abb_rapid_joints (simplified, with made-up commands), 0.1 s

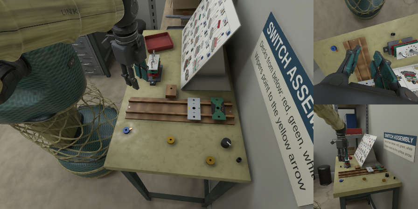R joints 142 44 53 132 -61 -71 104, 511 -142 118, 0 0 -100, 55 83 0, 38. Torso joints 427. Camera 642 -550 521, -11 59 -80, 99 7 -8
MoveAbsJ [142.1,44.3,52.7,132.1,-60.6,-70.8,104.2], v10, fine, tool0;
g_MoveTo 37.8;
Set_torso [426.6];

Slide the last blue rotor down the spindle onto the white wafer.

MoveAbsJ [144.8,49.0,48.5,134.5,-62.5,-71.7,111.2], v300, fine, tool0;
